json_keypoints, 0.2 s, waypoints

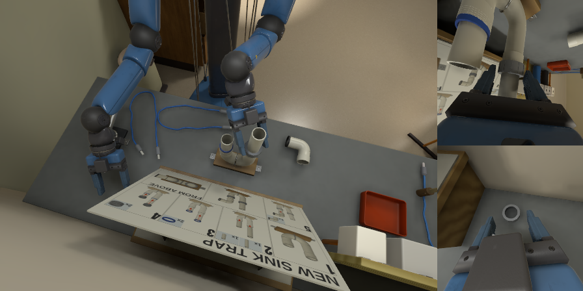R 701 -399 72, 77 4 -64, 5 -100 0, 70. L 628 37 185, 73 21 -65, -28 96 -1, 60. Base. Camera 850 -79 767, -37 3 -93, 6 100 0
{"right": {"points": [609.4, -403.1, 149.2, 698.9, -353.7, 71.9, 703.6, -443.5, 72.3]}, "left": {"points": [539.5, 11.7, 263.0, 616.4, 75.1, 185.2, 638.7, -1.4, 185.7]}, "base": [0.0, 0.0, 0.000]}

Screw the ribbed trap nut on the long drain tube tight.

{"right": {"points": [609.5, -403.2, 149.0, 699.0, -353.8, 71.7, 703.7, -443.6, 72.1]}, "left": {"points": [553.3, -16.7, 263.0, 603.9, 69.9, 186.0, 651.0, 5.6, 186.0]}, "base": [-0.1, 0.0, 0.000]}
